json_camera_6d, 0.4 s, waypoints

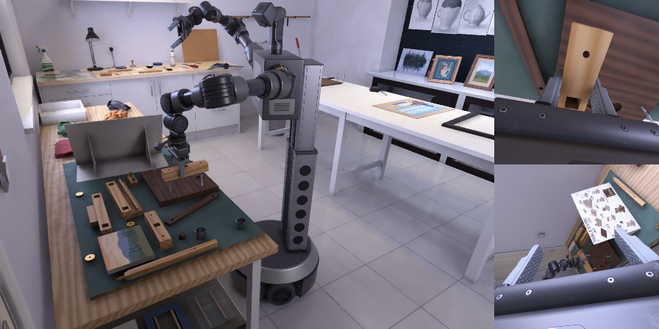R -396 -664 1701, -53 74 -40, -8 43 90, 110. L -275 27 1324, -2 90 44, -52 -38 76, 40. Base. Camera 736, 1 -90 -43
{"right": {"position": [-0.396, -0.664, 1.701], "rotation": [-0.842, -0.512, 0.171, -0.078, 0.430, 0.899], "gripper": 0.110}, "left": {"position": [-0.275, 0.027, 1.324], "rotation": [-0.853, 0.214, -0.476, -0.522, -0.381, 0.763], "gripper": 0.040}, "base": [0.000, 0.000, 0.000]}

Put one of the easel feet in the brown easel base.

{"right": {"position": [-0.396, -0.664, 1.701], "rotation": [-0.842, -0.512, 0.171, -0.078, 0.430, 0.899], "gripper": 0.110}, "left": {"position": [-0.274, 0.031, 1.327], "rotation": [-0.853, 0.215, -0.475, -0.522, -0.381, 0.764], "gripper": 0.000}, "base": [0.000, 0.000, 0.000]}
